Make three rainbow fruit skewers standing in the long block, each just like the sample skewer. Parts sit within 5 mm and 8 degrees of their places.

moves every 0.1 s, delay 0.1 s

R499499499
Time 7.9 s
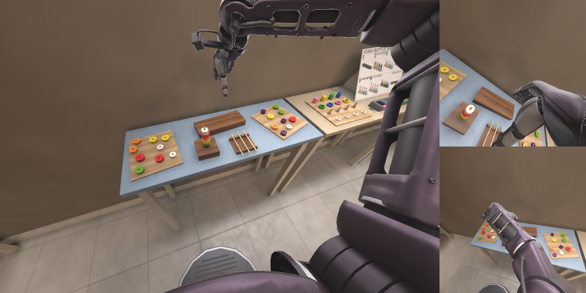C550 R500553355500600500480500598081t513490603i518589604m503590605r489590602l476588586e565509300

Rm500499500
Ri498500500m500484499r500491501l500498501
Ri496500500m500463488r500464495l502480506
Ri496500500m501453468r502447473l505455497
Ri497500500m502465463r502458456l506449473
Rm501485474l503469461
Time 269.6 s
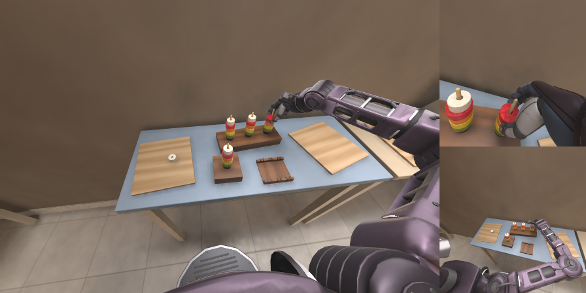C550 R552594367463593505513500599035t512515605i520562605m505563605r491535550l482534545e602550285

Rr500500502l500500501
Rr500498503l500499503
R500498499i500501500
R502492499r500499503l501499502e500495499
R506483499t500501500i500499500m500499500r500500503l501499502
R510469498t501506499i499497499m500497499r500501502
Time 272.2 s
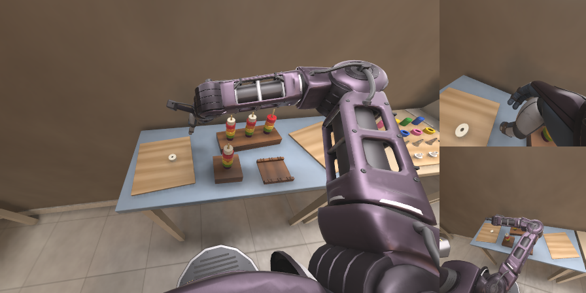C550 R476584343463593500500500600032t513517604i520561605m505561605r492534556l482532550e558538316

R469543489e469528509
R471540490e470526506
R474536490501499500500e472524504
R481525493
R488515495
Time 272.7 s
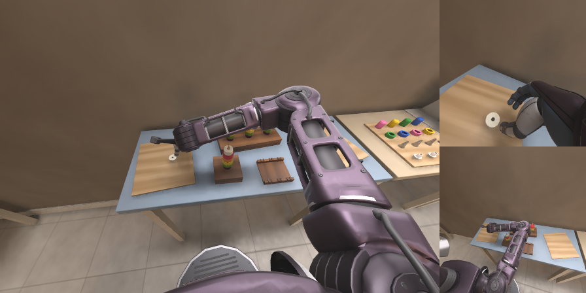C550 R458608337463593499497500600032t513517604i520561605m505562605r492534556l482532550e541552320

R495507497
hold
R500499499500500500500
hold
R499500499
R497505499
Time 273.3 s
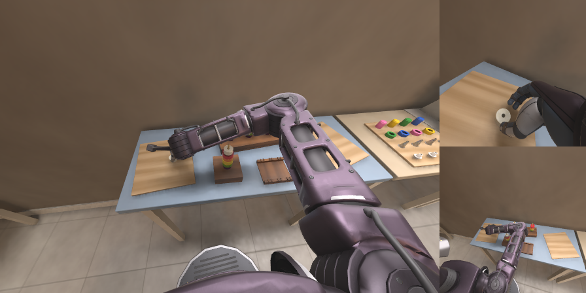C550 R455612336463593499496500600032t513517604i520561605m505562605r492534556l482532550e538555320

R495510499
R495511499
R495510499
hold
hold
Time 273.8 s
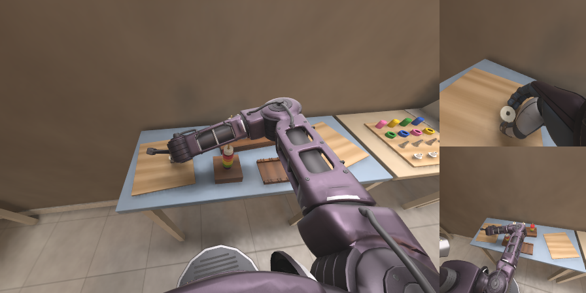C550 R453617336463593499496500600032t513517604i520561605m505562605r492534556l482532550e536559320

R500500499
Rt500505500i500496500m500495500
hold
Rt500505500i500496500m500495500
Rt500499500i500495500m500501500
Rt500501500i500499500m500499500
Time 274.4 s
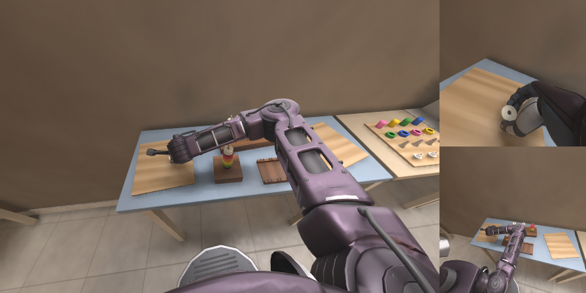C550 R453617336463593499496500600025t513520605i520558605m505558605r492534556l482532550e536559320

Rt500507498i499499499m500497499r500500498l500501499
Rt501507499
Rr500500497l500500498
Rt500504499i500497500l500500498
Rr500500498
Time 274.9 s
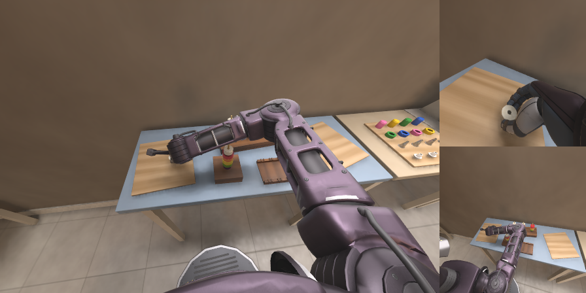C550 R453617336463593499496500600024t513521604i520558605m505557605r492534554l482533548e536559320

Rr500501498l500501499
R500495499
R501488499
R507477501e509483501
R516466504
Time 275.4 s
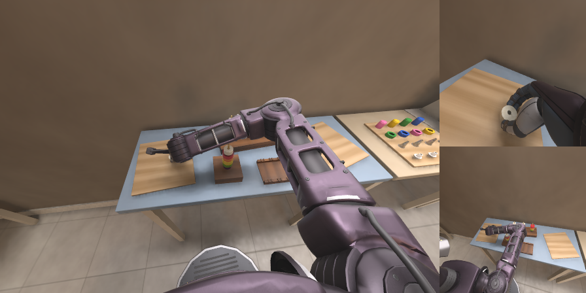C550 R454615336463593499496500600024t512521604i520557605m505557605r492535551l482534547e536558320

R527463508500501500500
R537464511500502500500t501505499l500500499e539474495
R542468513500503500500t501506499r500500499e543477492
R543470513500503500500m500497499e543481489
R543472513500503500500e542484486
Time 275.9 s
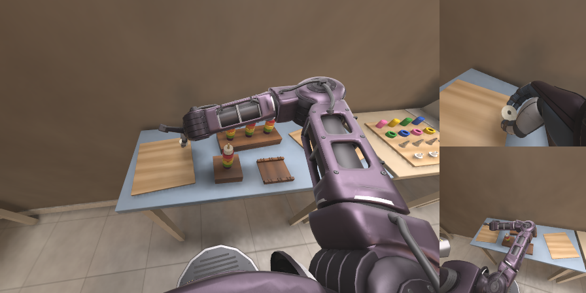C550 R469597341462593500499500600024t513521604i520557605m505557605r492535551l482534546e553545318

R543472514500503499500e542484483
R543471514500503499500e540487481
R543471513500503500500e538489479
R544474513500503500500
R546478514500503499500
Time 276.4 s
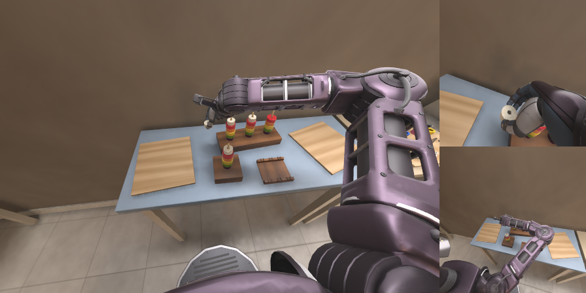C550 R492582349462593502505500600023t513521604i520557605m505557605r492535550l482534546e574538309

R548484516500503499500
R549492516500503500500
R551498516500503500500e528506476
R551502516500503500500
R550503516500503500500
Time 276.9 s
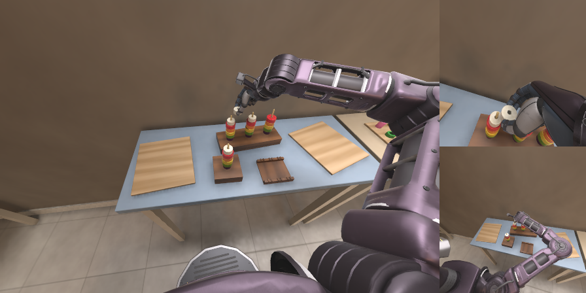C550 R519576357463593504510500600023t513521604i520557605m505557605r492535550l482534546e591539296

R551504516500503499500
R549504515
R544503514
R535502511
R523502507
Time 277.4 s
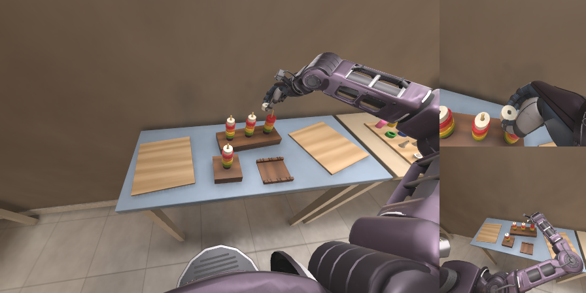C550 R545578366463593505513500599023t513521604i520557605m505557605r492535550l482534546e600544287

R512500504
hold
hold
R499500499
hold
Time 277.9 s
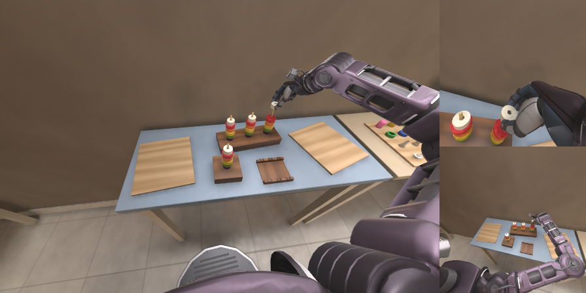C550 R552578368463593505513500599023t513521604i520557605m505557605r492535550l482534546e601545285

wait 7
R499500499
R499502498
R499506498
R499509499
R499512499
R499515499
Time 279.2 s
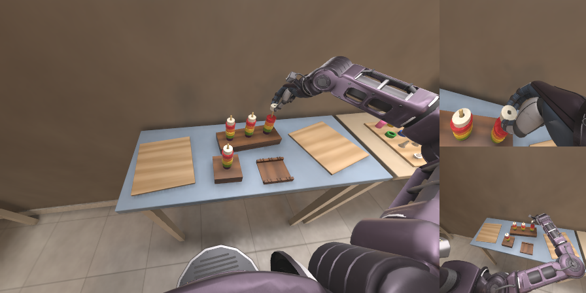C550 R552581368463593505513500599023t513521604i520557605m505557605r492535550l482534546e601546285

R499516499
R499516499
R499511499
R499507499e501499498
hold
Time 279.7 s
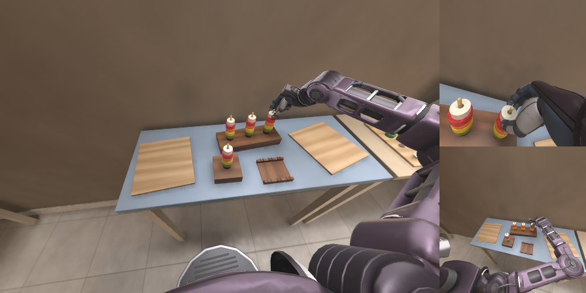C550 R552589367463593505513500599023t513521604i520557605m505557605r492535550l482534546e601548285

hold
hold
Rt500504499m500498499
Rt500501500i500499500m500499500
Rt500499500i500501500m500501500
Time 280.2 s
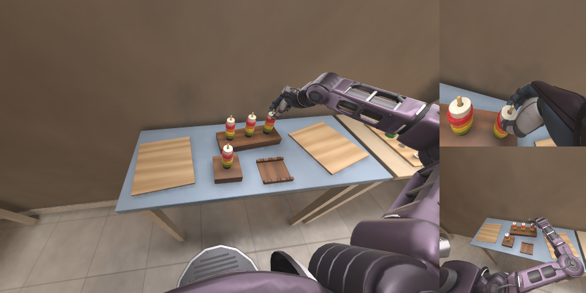C550 R552589367463593505513500599024t513521604i520557605m505557605r492535550l482534546e602548285

Rt500497500i500503500m500503500
Rt500497500i500504500m500503500
hold
Rm500502500r500500502l500500501
Rr500499503l501499502
R500498499l501499503
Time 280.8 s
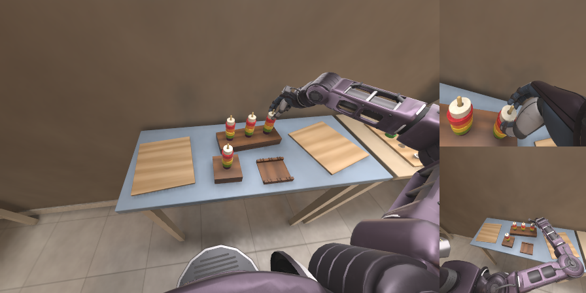C550 R552589367463593505513500599031t512517604i520561606m505561605r492534551l482534546e601548285

R501494499r500499502l500499503
R504487499r500500502
R509476498
R512466496
R514461490r500500501
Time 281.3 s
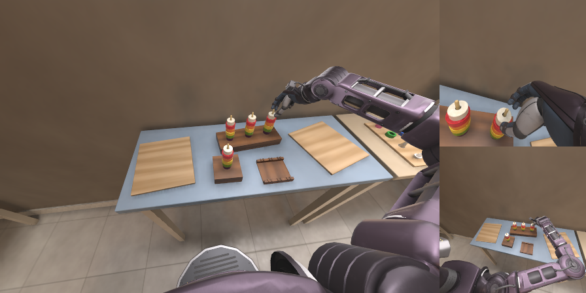C550 R554584367463593505513500599032t512517604i520561606m505562605r492534554l482533549e602547283

R513461483
R510469475
R505480472
R502490478
R501494486
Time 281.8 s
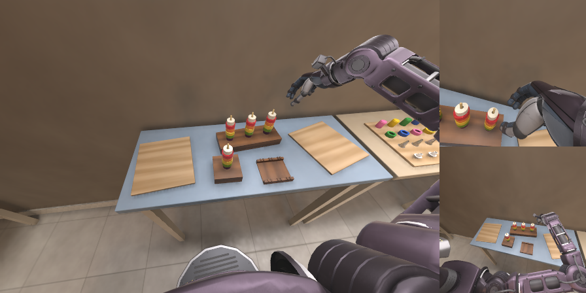C550 R560567358463593505514500599032t512517604i520561606m505562605r492533555l482533550e606546276

R500497493500500500500
hold
hold
R498500500
hold
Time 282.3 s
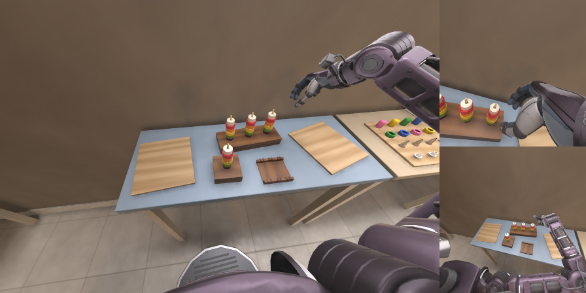C550 R561566354463593505514500599032t512517604i520561606m505562605r492533555l482533550e607546273

hold
hold
hold
hold
hold
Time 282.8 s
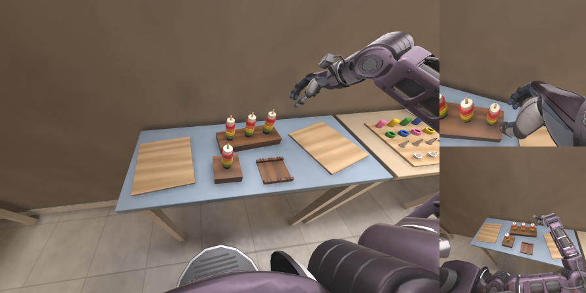C550 R561566354463593505514500599032t512517604i520561606m505562605r492533555l482533550e607546273

done
